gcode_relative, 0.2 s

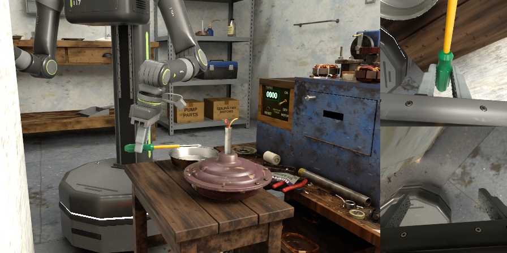R 424 -234 624, 0 0 -100, 0 -100 0, 110. L 407 341 523, 3 -21 -98, 98 19 -1, 23. Camera 1217 816 778, -91 -36 -21, -37 93 0

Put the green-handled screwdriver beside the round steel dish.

T2 G91 G1 X-26.6 Y-9.8 Z-4.6 A-2.0 B0.1 C-22.0 S0.1
